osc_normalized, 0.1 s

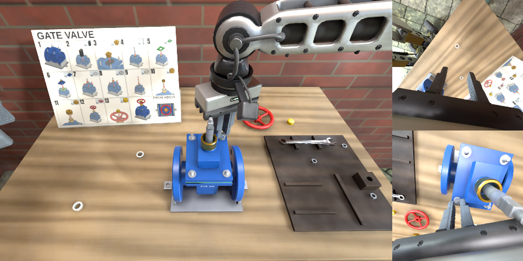R 394 -57 162, 0 0 -100, -40 92 0, 12. L 301 284 274, 0 0 -100, 87 50 0, 43. Base. Head 0 49. Camera 118 0 475, 66 0 -75, 0 -100 0

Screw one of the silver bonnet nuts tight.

[-0.001, -0.008, 0.000, 0.000, 0.000, -0.295, 0.87, 0.000, 0.000, 0.000, 0.000, 0.000, 0.000, 0.22, 0.000, 0.000, 0.000, 0.000, 0.000]
